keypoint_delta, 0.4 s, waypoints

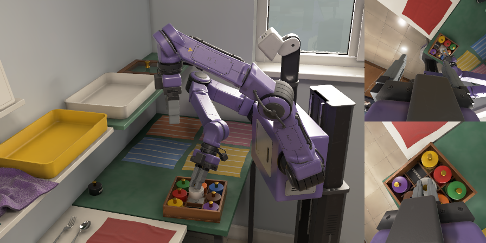R 20 846 1314, -40 82 -42, -73 0 69, 14. L -45 478 1128, 0 100 0, -11 0 99, 94. Base. Camera 1709, -1 41 91, 100 3 0

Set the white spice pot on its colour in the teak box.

R500511500490501510511501490 L500500500 B500500500
